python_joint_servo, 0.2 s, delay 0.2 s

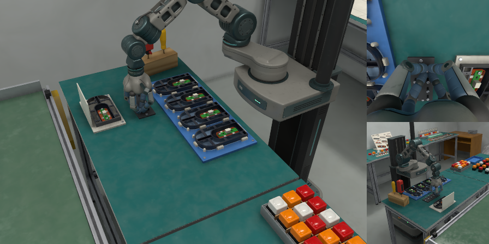R joints 72 -72 42 91 0 47 47, 547 -159 831, 0 0 -100, 68 -73 0, 7, tips 0 -13 157, 12 0 157, 0 13 157, -13 0 157. Torso joints 582. Base. Camera 936 941 1675, -37 -69 -62, -88 47 -1
arm.servo_j([1.258, -1.253, 0.738, 1.592, -0.003, 0.813, 0.815])
arm.gripper.move(0.007)
arm.move_thumb(0.000, -0.013, 0.157)
arm.move_index(0.012, 0.000, 0.157)
arm.move_middle(0.000, 0.013, 0.157)
arm.move_ring(-0.013, 0.000, 0.157)
torso.move(0.582)
base.move(0.000, 0.000, 0.000)

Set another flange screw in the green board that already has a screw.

arm.servo_j([1.257, -1.252, 0.722, 1.593, -0.004, 0.827, 0.815])
arm.gripper.move(0.004)
arm.move_thumb(0.000, -0.012, 0.156)
arm.move_index(0.011, 0.000, 0.155)
arm.move_middle(0.000, 0.011, 0.156)
arm.move_ring(-0.012, 0.000, 0.156)
